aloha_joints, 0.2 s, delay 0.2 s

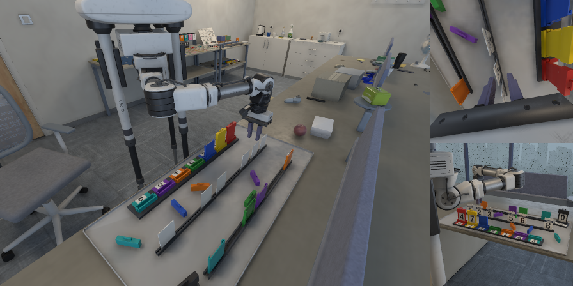R joints 14 96 -88 108 96 -91 -20, 603 308 126, 0 -1 -100, -91 -42 1, 26. Torso joints 577. Base. Camera 1147 -172 567, -73 39 -56, 46 89 2
[0.244, 1.669, -1.535, 1.888, 1.680, -1.580, -0.357, 0.23, 0.577, 0.000, 0.000, 0.000]

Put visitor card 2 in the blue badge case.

[0.209, 1.651, -1.558, 1.847, 1.654, -1.566, -0.357, 0.23, 0.577, 0.000, 0.000, 0.000]
